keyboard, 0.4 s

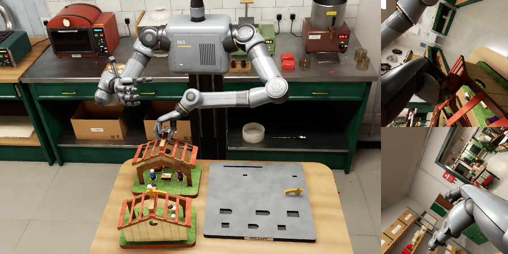R -210 648 1096, 94 -17 -29, -31 -13 -94, 96, tips 17 -13 122, 29 106 123, 6 107 125, -18 107 121. L -188 1029 1282, -19 85 -49, 98 13 -16, 12, tips 16 -32 123, 25 -60 125, 6 -61 124, -13 -42 57. Base. Camera 1251, -4 60 80, 100 7 0

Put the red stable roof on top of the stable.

L> a2 f1 s2 x12
